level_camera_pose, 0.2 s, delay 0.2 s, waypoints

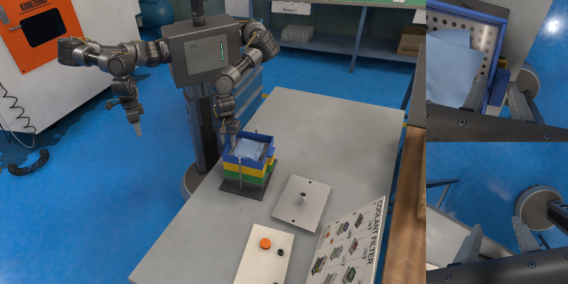R -389 749 1012, 0 100 0, -31 0 95, 49. L -15 870 1026, 0 100 0, -92 0 40, 35. Base. Camera 1041, -6 64 77, 100 9 0
R403687503500600500469500595049 L496717506500600500408500540035 B500500500

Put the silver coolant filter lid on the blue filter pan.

R403687503500600500470500595048 L496711507500600499408501540035
